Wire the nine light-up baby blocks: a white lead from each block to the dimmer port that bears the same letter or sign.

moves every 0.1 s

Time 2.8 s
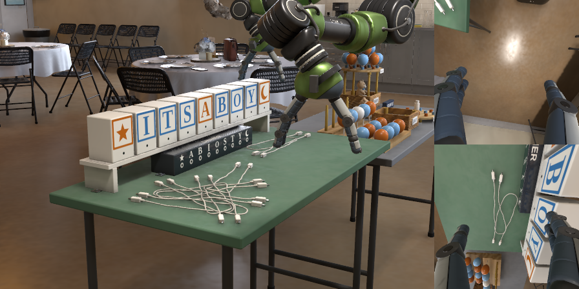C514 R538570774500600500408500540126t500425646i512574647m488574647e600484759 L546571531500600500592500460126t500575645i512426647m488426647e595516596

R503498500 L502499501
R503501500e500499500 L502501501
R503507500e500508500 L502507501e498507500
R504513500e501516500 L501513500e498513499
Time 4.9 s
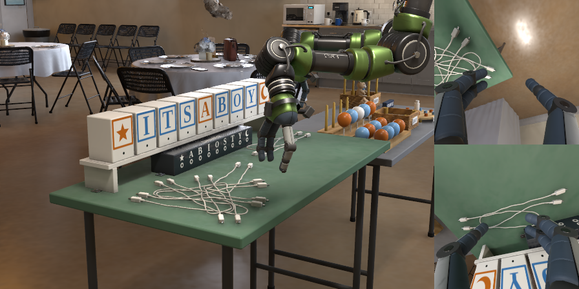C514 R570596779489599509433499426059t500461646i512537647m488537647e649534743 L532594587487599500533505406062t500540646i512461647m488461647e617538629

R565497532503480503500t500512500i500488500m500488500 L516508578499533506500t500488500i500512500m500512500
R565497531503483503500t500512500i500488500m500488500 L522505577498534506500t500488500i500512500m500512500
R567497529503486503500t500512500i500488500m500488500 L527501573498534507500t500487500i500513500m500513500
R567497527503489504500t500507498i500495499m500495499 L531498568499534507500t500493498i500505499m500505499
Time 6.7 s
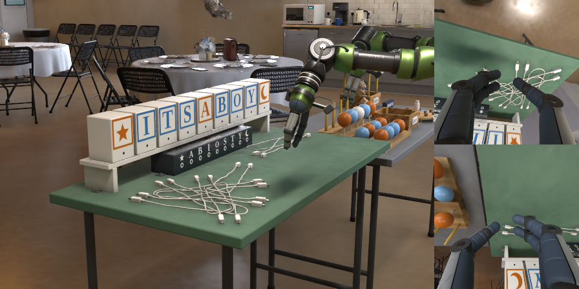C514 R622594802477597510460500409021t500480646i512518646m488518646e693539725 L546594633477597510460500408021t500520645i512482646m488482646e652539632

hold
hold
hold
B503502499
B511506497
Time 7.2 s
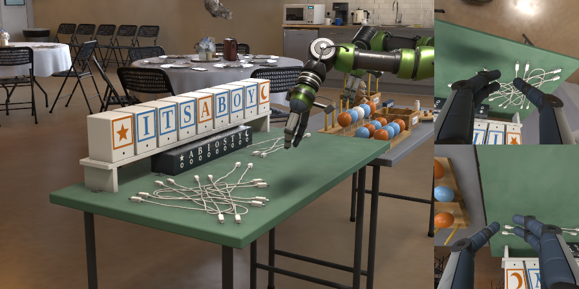C514 R622594802477597510460500409021t500480646i512518646m488518646e693539725 L546594633477597510460500408021t500520645i512482646m488482646e652539632

B522511493
B532517490
B540522488
B547525486
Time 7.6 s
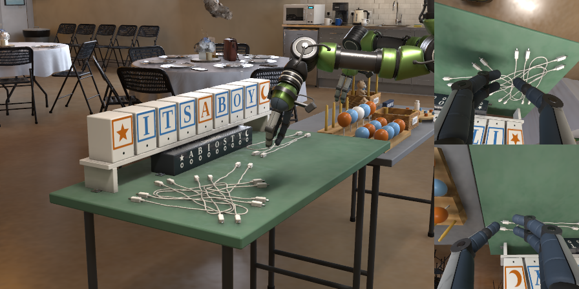C514 R611594802477597511457500410021t500480646i512518646m488518646e680539723 L531594636477597511458500409021t500520645i512482646m488482646e636539632

B553527483
B557529482
B558530482
B558530482
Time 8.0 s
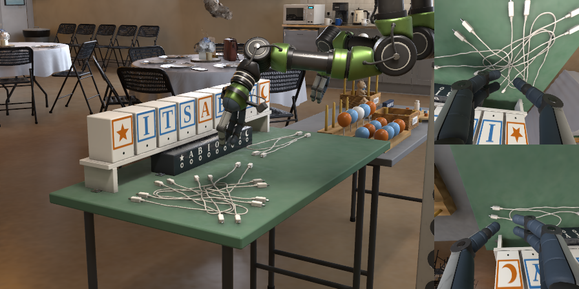C514 R590594804478597512452500412021t500480646i512518646m488518646e655539721 L501594642478597512453500412021t500520645i512482646m488482646e607539633

B555529483
B552527484
B546524486
B539521488
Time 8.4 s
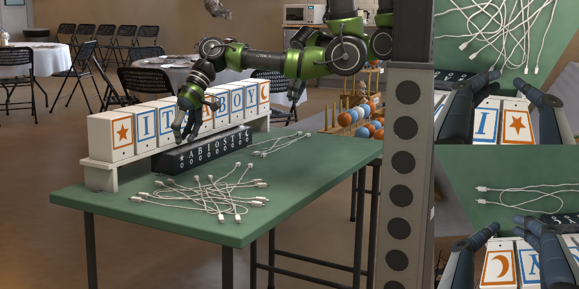C514 R570594807479597513448500415021t500480646i512518646m488518646e632539721 L473595649478597513449500414021t500520645i512482646m488482646e579539635

R503500500 B530516490
B520511493
B510506497
hold
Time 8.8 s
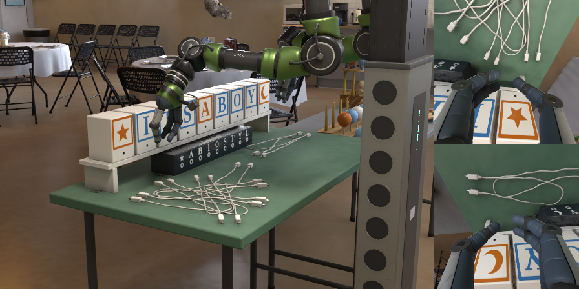C514 R562594808479597514446500416021t500480646i512518646m488518646e622538721 L462595652479597513447500415021t500520645i512482646m488482646e568539636

hold
hold
hold
hold
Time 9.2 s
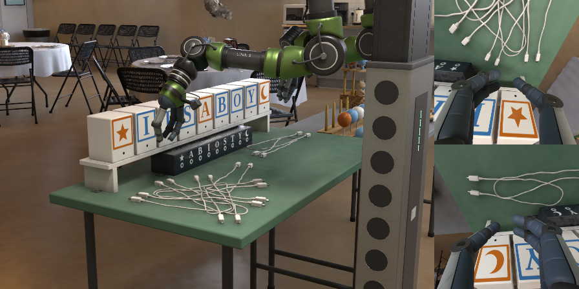C514 R563594808478597514446500416021t500480646i512518646m488518646e622539721 L463594652478597513447500415021t500520645i512482646m488482646e567539636

hold
hold
hold
hold
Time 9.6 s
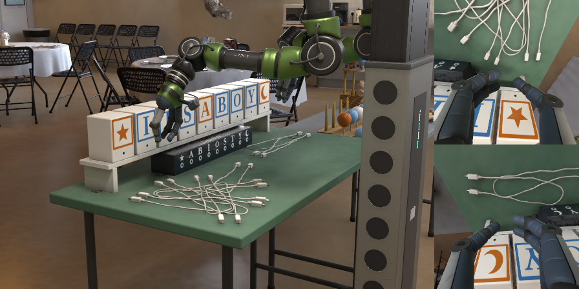C514 R562594808479597514446500416021t500480646i512518646m488518646e622539721 L462595652479597513447500415021t500520645i512482646m488482646e567539636

R507506505499516500500
R511514512498532499500
R514519517497544499500
R515521518496548499500
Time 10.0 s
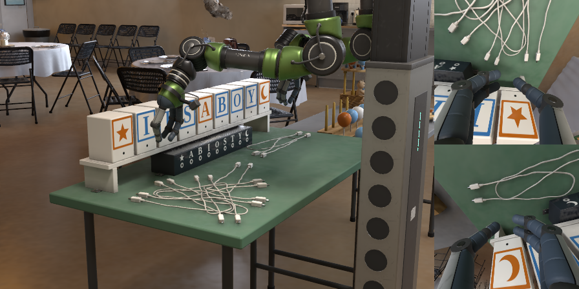C514 R565598811483597517424499435021t500480646i512518646m488518646e618540726 L463594652478597513447500415021t500520645i512482646m488482646e567539636

R516521518496549499500
R517521518496550499500
R517520519496550500500
R517520519496550501500
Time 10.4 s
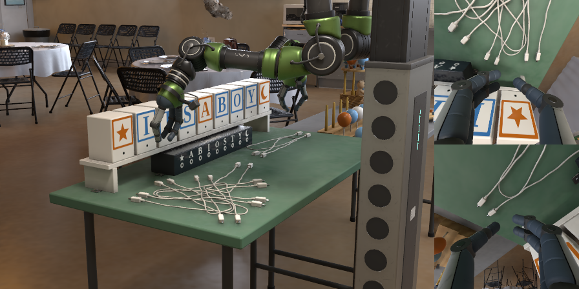C514 R571606818495598519401497490021t500480646i512518646m488518646e608540738 L463594652478597513447500415021t500520645i512482646m488482646e567539636

R517520519496549502500
R517521518497549502500
R517520518497548502500
R515518516498544502500
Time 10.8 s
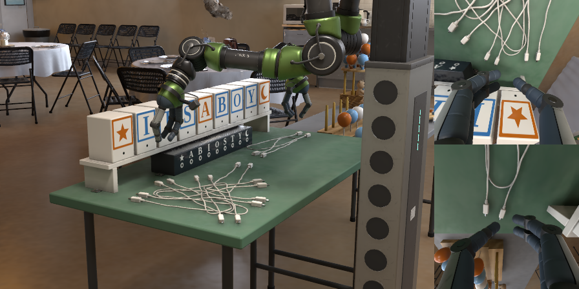C514 R576614825503599515412495547021t500480646i512518646m488518646e601538752 L463594652478597513447500415021t500520645i512482646m488482646e567539636

R511511511499530502500
hold
hold
hold
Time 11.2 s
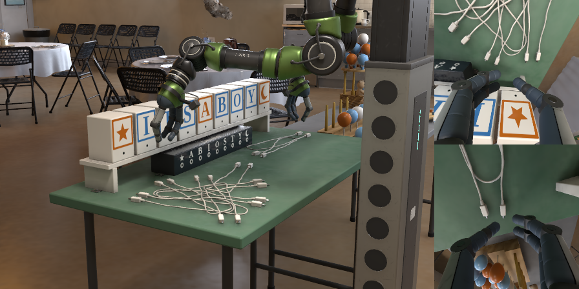C514 R579617828505599513428495569021t500480646i512518646m488518646e599536758 L463594653478597513447500415021t500520645i512482646m488482646e567539636

R500499499500500500500
hold
hold
hold
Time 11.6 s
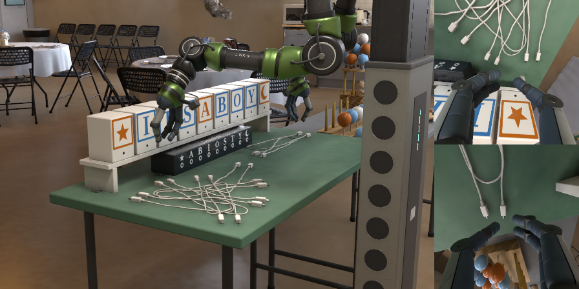C514 R579617828505599513428495569021t500480646i512518646m488518646e599536758 L463594652478597513447500415021t500520645i512482646m488482646e567539636

hold
R499511495498503501500
R497522491497506502500
R497530491496507502500
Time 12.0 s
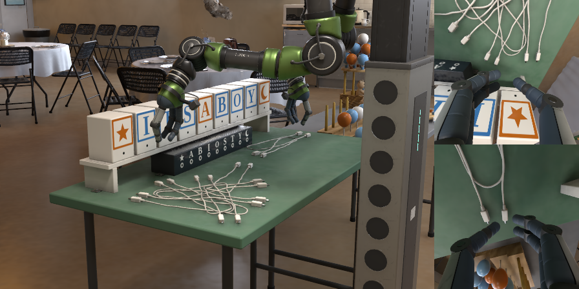C514 R578621826504599510431496572021t500480646i512518646m488518646e598536760 L463594652478597513447500415021t500520645i512482646m488482646e567539636

R497531493497506502500t500505500i500497501m500497501
R498526496t500506500i500496501m500496501
R499519498t500506500i500495500m500495500
R500511498t500506500i500494500m500494500
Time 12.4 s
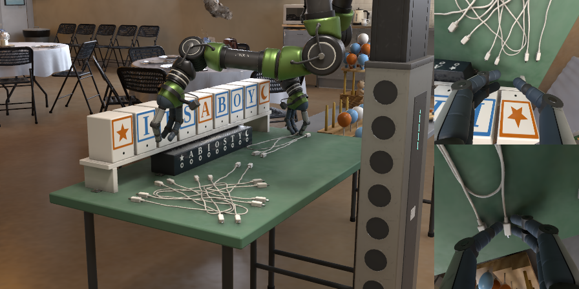C514 R577630825504600508434497575011t500486646i512514647m488515647e596534764 L463594653478597513447500415021t500520645i512482646m488482646e567539636

Rt500506500i500494500m500494500
Rt500501500i500494500m500499500
Rt500501499i500499499m500497499
Rt500507497i500495498m500493497
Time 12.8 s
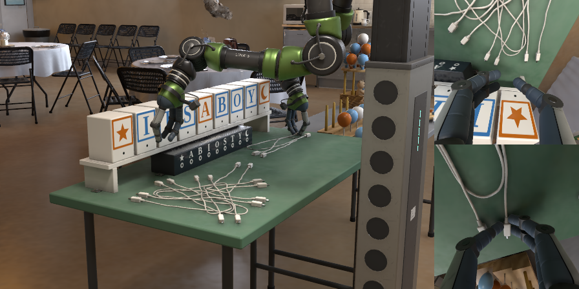C514 R577630825504600508434496575008t500487646i512511647m488513647e596533765 L463594652478597513447500415021t500520645i512482646m488482646e567539636

Rt500514494i500491496m500488495
Rt500518492i500488495m500486494
R501500499m500486494
R501490499501500500500t500516493i500488495
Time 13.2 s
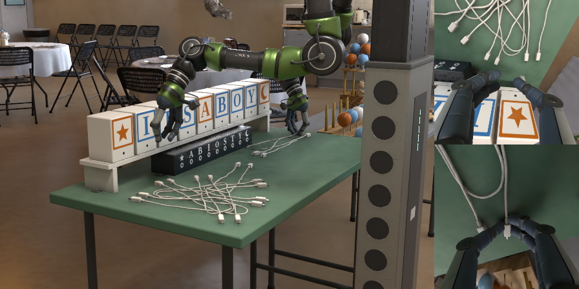C514 R577630825503600508434496575005t500489645i512510646m488513647e596533765 L463594652478597513447500415021t500520645i512482646m488482646e567539636

R501478499503500500500
R501465499507500501500
R501459497510500501500
R501469497
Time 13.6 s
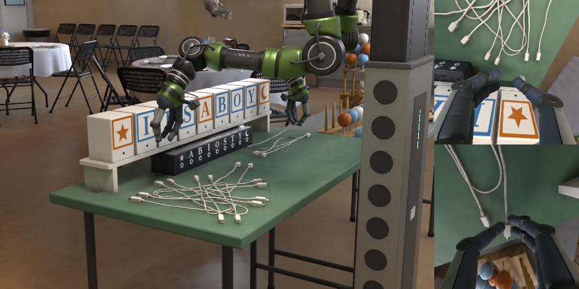C514 R577619825502599516434490574005t500489645i512510646m488513647e600537756 L463594653478597513447500415021t500520645i512482646m488482646e567539636

R501483498
hold
hold
R500499500
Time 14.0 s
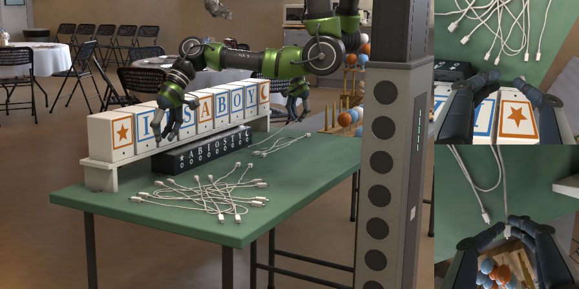C514 R577617825502598518434488574005t500489645i512510646m488513647e601537753 L463594652479597513447500415021t500520645i512482646m488482646e567539636

hold
R500498498500497500500
R496495498499482500500
R490492498498465499500
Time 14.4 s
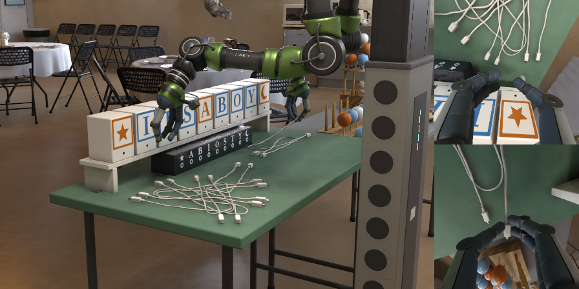C514 R576616825500599517426489566005t500489645i512510646m488513647e601538753 L463594652478597513447500415021t500520645i512482646m488482646e567539636

R485490498497453499500
R484489498497448498500
R484488499497447497500
R484488498498446496500
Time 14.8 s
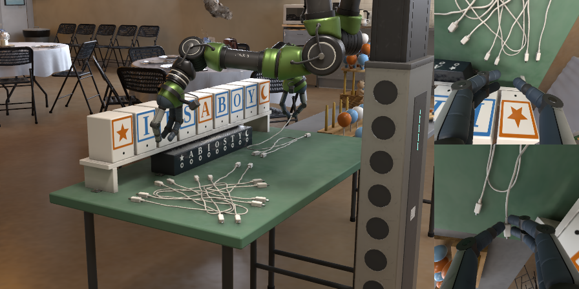C514 R570612824494599511401493511005t500489645i512510646m488513647e601538749 L463594652478597513447500415021t500520645i512482646m488482646e567539636

R484488498498446496500
R483489498499446496500
R483489500499446496500
R482490501500447496500
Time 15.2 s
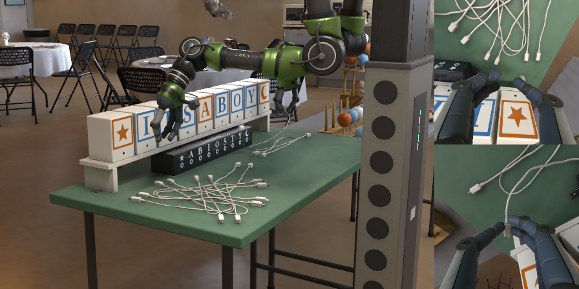C514 R564608824493600505415497448005t500489645i512510646m488513647e603539744 L463594652478597513447500415021t500520645i512482646m488482646e567539636

R481490502500448496500
R481492504501452496500
R480493507501466498500
R481496508
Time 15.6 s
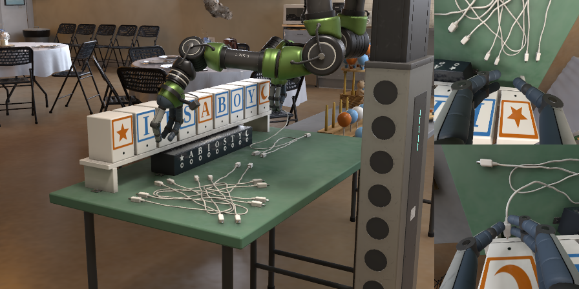C514 R557606826495600503451500413005t500489645i512510646m488513647e605540741 L463594652478597513447500415021t500520645i512482646m488482646e567539636

R487498507
hold
R499499501
hold
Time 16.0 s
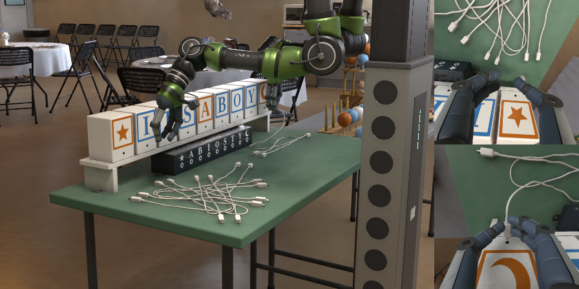C514 R554606827495600503453500412005t500489645i512510646m488513647e603539743 L463594652478597513447500415021t500520645i512482646m488482646e567539636

hold
hold
hold
R499500501
R497500502
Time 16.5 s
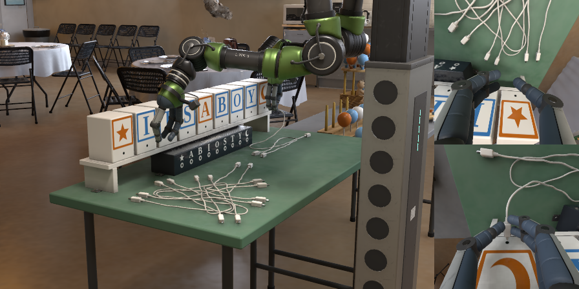C514 R554606827495600503453500412005t500489645i512510646m488513647e603539743 L463594652478597513447500415021t500520645i512482646m488482646e567539636

R496500503
R495499503
R495499503
R495499503
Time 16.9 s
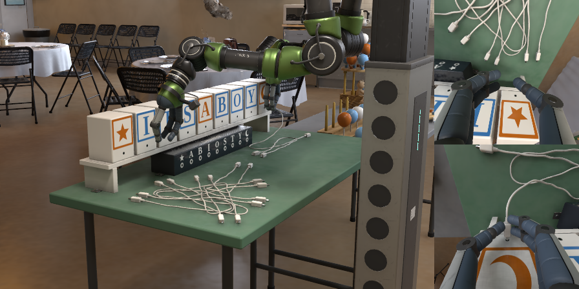C514 R553606828495600503453500412005t500489645i512510646m488513647e602539745 L463594652478597513447500415021t500520645i512482646m488482646e567539636

R495499503
R494499504
R494498504
R493498505
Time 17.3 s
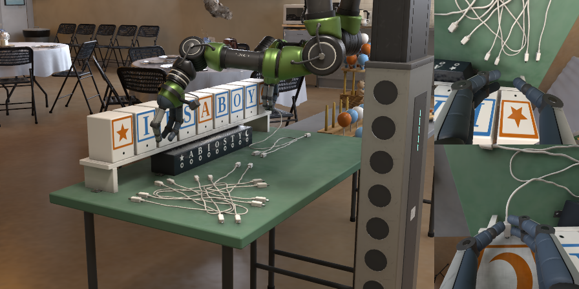C514 R551606829495600503453500412005t500489645i512510646m488513647e600539746 L463594652478597513447500415021t500520645i512482646m488482646e567539636

R492498506
R491498506
R491499506
R490498507
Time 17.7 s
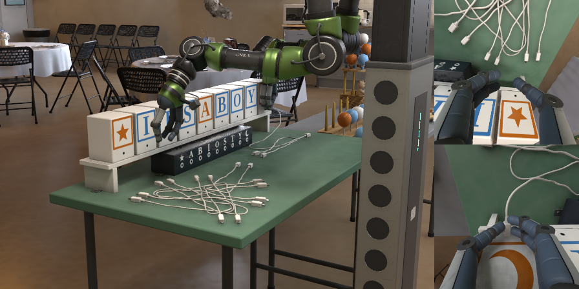C514 R550606830496600502453500412005t500489645i512510646m488513647e599538748 L463594652478597514447500415021t500520645i512482646m488482646e567539636

R488499508
R500500500501500500500
R500500500501500501500
hold
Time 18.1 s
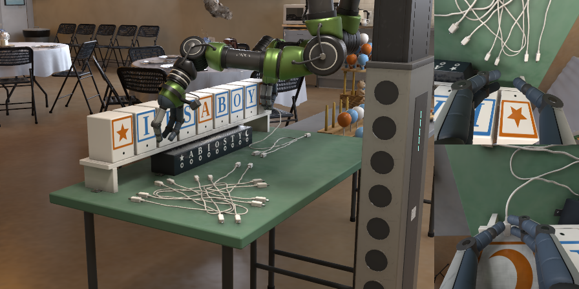C514 R550606830496600503453501412005t500489645i512510646m488513647e599538748 L463594652478597514447500415021t500520645i512482646m488482646e567539636

hold
hold
hold
R499499500
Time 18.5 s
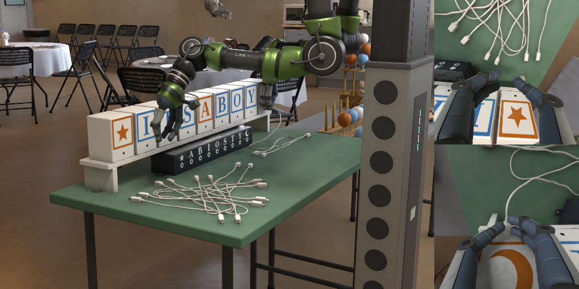C514 R550606830496600503453500412005t500489645i512510646m488513647e599538748 L463594652478597513447500415021t500520645i512482646m488482646e567539636

R499499499
R500499499501500501500
hold
hold
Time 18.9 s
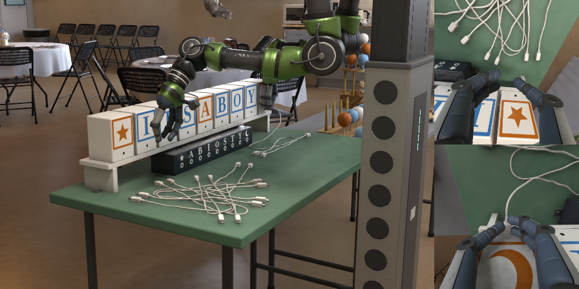C514 R550606830496600503453501412005t500489645i512510646m488513647e600539747 L463594652478597513447500415021t500520645i512482646m488482646e567539636

hold
Rt500513494i500490496m500488495
Rt500505497i500498498m500495497
Rt500495500i500506500m500503499
Rt500492501i500509501m500506500
Rt500491501i500509501m500506500
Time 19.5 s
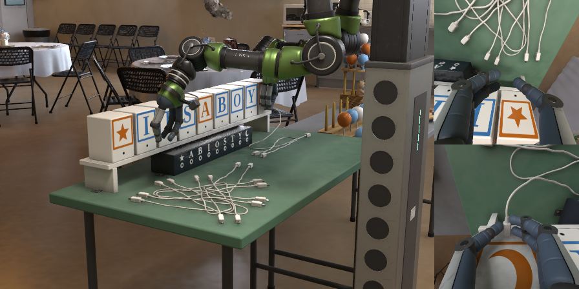C514 R550606830495600503453501412012t500485645i512514646m488515646e600539747 L463594652478597513447500415021t500520645i512482646m488482646e567539636

Rt500494501i500506501
Rt500498500i500502500m500501500
hold
hold
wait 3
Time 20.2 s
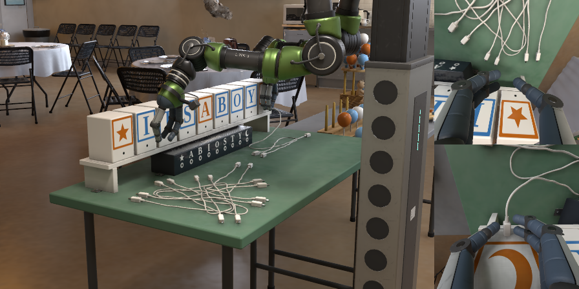C514 R550606830495600503453501412021t500480645i512519646m488519647e600539747 L463594652478597513447500415021t500520645i512482646m488482646e567539636

R504493498
R510482495
R519479492500509501500
R528485489499524502500
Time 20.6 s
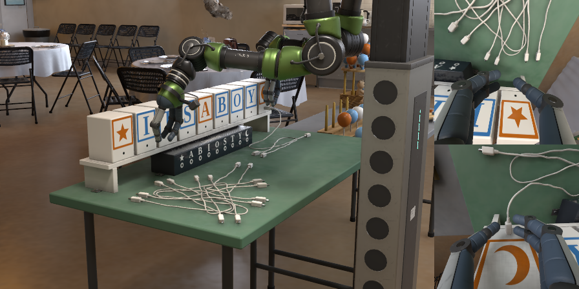C514 R554601828495600504448500415021t500480645i512519646m488519647e602539745 L463594652478597513447500415021t500520645i512482646m488482646e567539636

R535494488499539502500
R537500489499547502500
R537506490500550502500
R536510490500550502500
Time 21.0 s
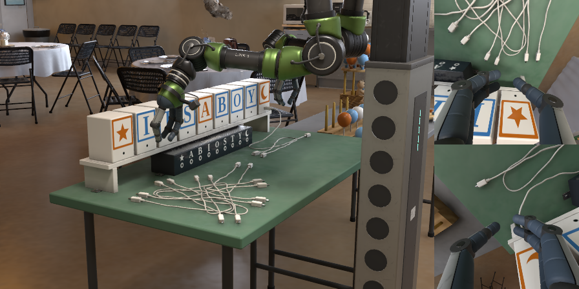C514 R567601825494600506411497455021t500480645i512519646m488519647e604539743 L463594652478597513447500415021t500520645i512482646m488482646e567539636

R534515490500550502500
R532519490501550502500
R529522491501550502500
R528525492502550502500
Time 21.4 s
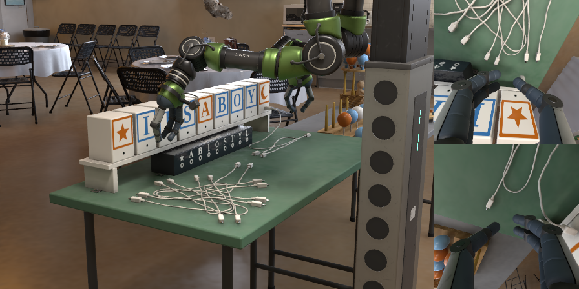C514 R578608822496599510401494514021t500480645i512519646m488519647e605539744 L463594652478597513447500415021t500520645i512482646m488482646e567539636

R525526493502548501500
R523525493502545501500
R518519494501535500500
R511511496501521500500
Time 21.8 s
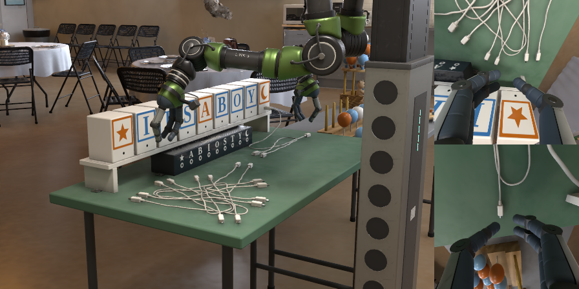C514 R585616821501599513420492559021t500480645i512519646m488519647e605539747 L463594652478597513447500415021t500520645i512482646m488482646e567539636

R505504498
hold
hold
hold
R498510495498501500500
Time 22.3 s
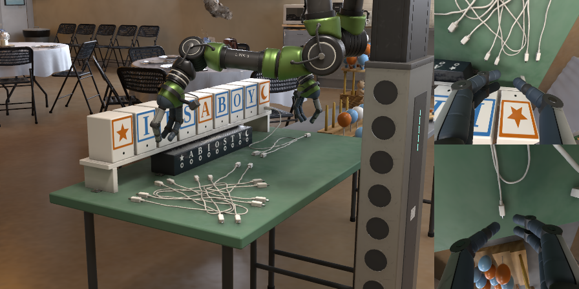C514 R586617820501599514422492563021t500480645i512519646m488519647e605539747 L463594652478597513447500415021t500520645i512482646m488482646e567539636

R497521490496502500500
R496529489495502500500
R498530491496502500500t500504500i500496500m500496500
R499525495t500505500i500495500m500495500
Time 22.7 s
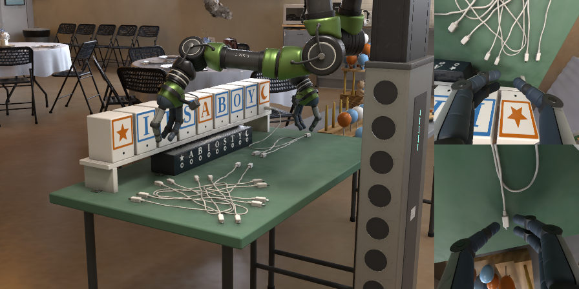C514 R585626817502600509424496565020t500481645i512518646m488518647e603538750 L463594652478597513447500415021t500520645i512482646m488482646e567539636

R500519496m500495500
R500511498t500505500i500495500m500495500
Rt500505500i500495500m500495500
R500501500500500500500i500495500m500499500
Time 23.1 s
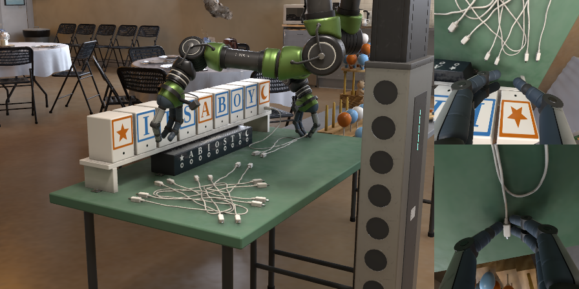C514 R585630816502600508424496565010t500486645i512513647m488513647e602538752 L463594652478597513447500415021t500520645i512482646m488482646e567539636

Rt500499500i500495500
R500502500t500501500i500499500m500497499
Rt500507497i500496498m500492497
Rt500514494i500493496m500488495
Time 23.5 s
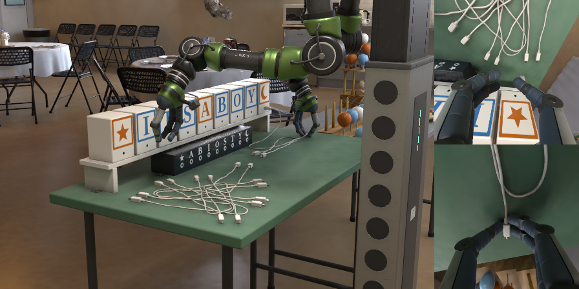C514 R584630817502600508424497565008t500486646i512510647m488512647e602538753 L463594652479597513447500415021t500520645i512482646m488482646e567539636

R501500499t500518492i500489495m500487495
R501489499502500500500t500516493m500487495
R501477499504500500500
R501464499507500501500
